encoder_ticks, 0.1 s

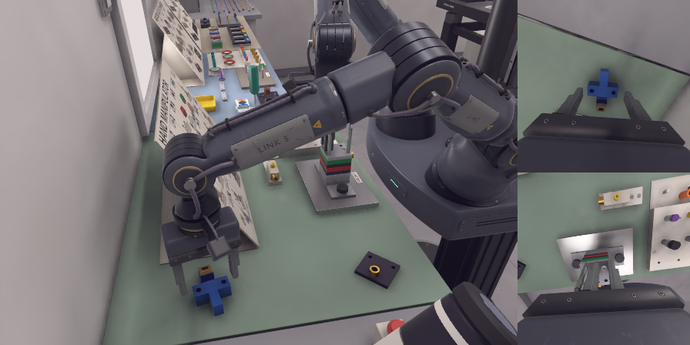R joints -12 41 42 106 -43 68 -101, 344 30 890, -1 -2 -100, -5 -100 2, 17. L joints 9 54 1 52 -22 71 -78, 629 319 829, 0 0 -100, 97 23 0, 76. Torso joints 430. Base. Camera 587 753 1323, -10 -82 -56, -99 14 -4
1913,2514,2530,3255,1561,2821,904,17,2149,2665,2059,2645,1798,2861,1155,76,430,0,0,2048

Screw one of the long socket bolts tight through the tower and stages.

1912,2514,2529,3255,1561,2821,905,0,2149,2665,2059,2645,1798,2862,1155,76,430,0,0,2048
